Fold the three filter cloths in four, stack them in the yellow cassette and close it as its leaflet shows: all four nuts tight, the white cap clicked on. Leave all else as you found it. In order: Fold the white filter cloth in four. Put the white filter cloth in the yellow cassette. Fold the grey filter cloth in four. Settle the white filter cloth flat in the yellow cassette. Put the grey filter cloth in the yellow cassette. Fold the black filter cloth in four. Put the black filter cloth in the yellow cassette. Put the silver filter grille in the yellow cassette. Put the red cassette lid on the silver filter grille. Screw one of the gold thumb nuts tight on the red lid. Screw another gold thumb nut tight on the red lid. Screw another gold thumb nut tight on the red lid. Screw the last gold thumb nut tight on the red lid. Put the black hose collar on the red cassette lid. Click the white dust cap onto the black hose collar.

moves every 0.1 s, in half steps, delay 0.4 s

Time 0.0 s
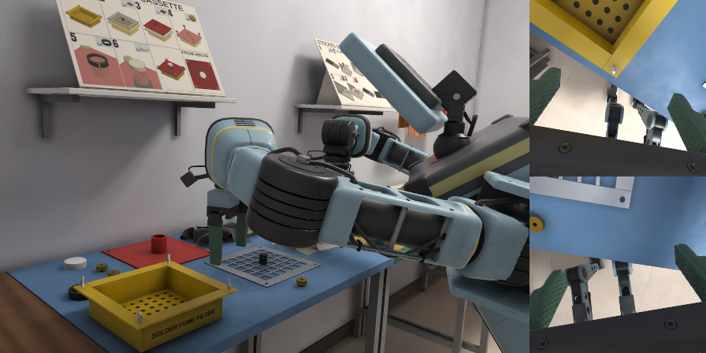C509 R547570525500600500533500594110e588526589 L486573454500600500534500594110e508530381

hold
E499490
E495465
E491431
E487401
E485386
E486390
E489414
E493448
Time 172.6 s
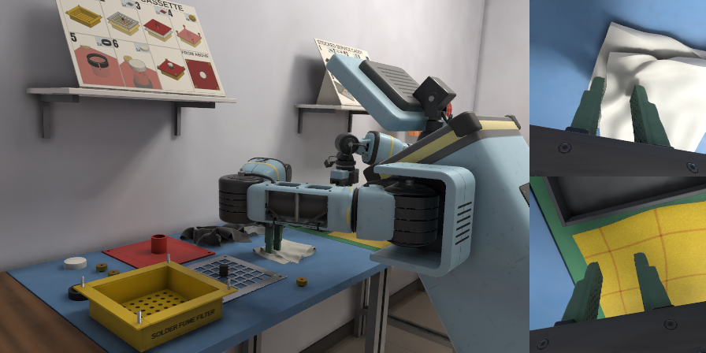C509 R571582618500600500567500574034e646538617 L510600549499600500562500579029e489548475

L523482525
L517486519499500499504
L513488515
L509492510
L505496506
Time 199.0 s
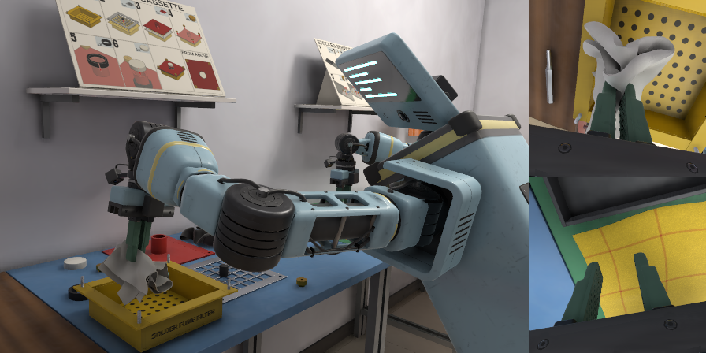C509 R571582618500600500567500574034e646538617 L442573443488599487568517572006e497542394

L500506500
L500510500
L500514500498500502500
L502518500
L502520500
L500522498498500502500
L500522500
L502522502498500502500
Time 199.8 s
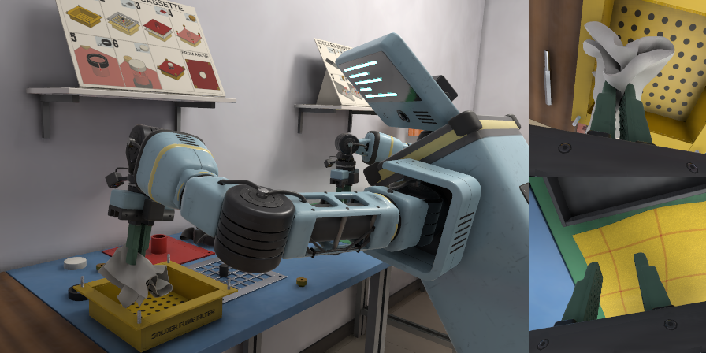C509 R571582618500600500567500574034e646538617 L442576443488598486567518572006e497543393

L504522503
L506520503500500502500
L505518505
L507518507
L509518509
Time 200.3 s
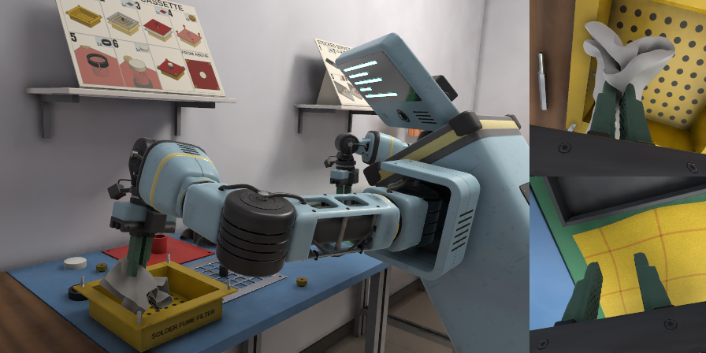C509 R570582618500600500567500574034e646538617 L443582444487598485567520571006e498544392

L509516511
L511516512
L510516514
L510514514
L512514514500500498500
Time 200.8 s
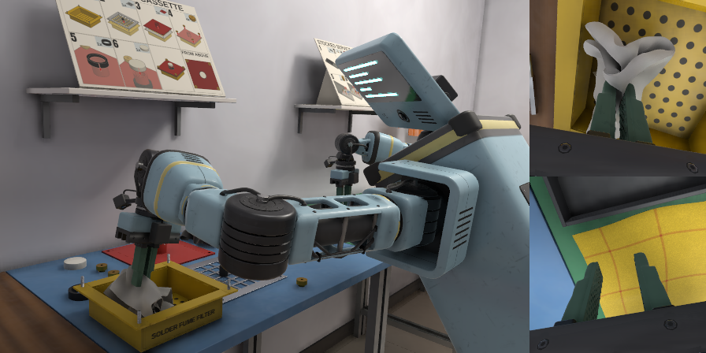C509 R570582618500600500567500574034e646538617 L445587445486598485567521571006e498545392

L512514514503500496500
L512514514505500497500
L514514514505500497500
L514514514507500495500
L514512516507500495500e498494500
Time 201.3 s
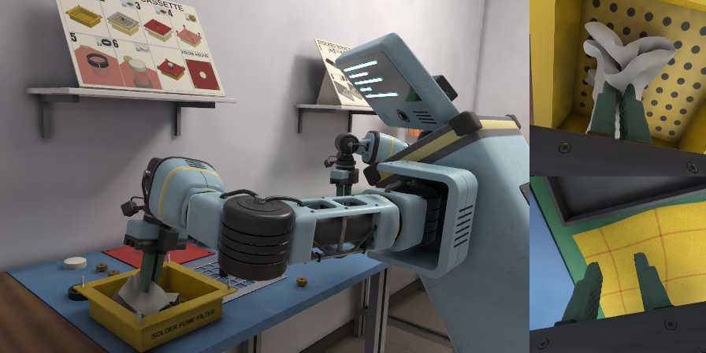C509 R571582618500600500567500574034e646538617 L448591449487598485567520571006e498545392

L510510514505500495500
L509508511505500497500
L507508507503500496500
L505504507502500498500
L503502505
